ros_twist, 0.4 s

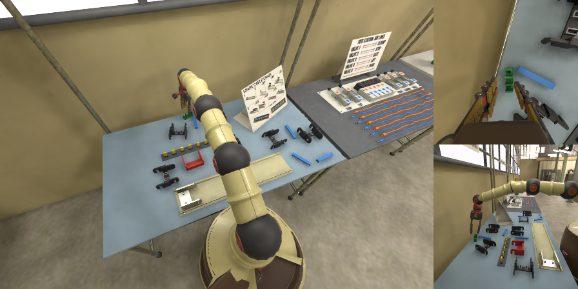R 898 -221 908, 19 1 -98, -98 -9 -19, 42. Base. Camera 41 145 1732, 47 -35 -81, -59 -81 0

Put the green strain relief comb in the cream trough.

twist: {linear: {x: 0.006, y: 0.002, z: -0.121}, angular: {x: 0.00, y: 0.00, z: 0.00}}
gripper: {position: 0.042}
cmd_vel: {linear: {x: 0.000, y: 0.000}, angular: {z: 0.000}}
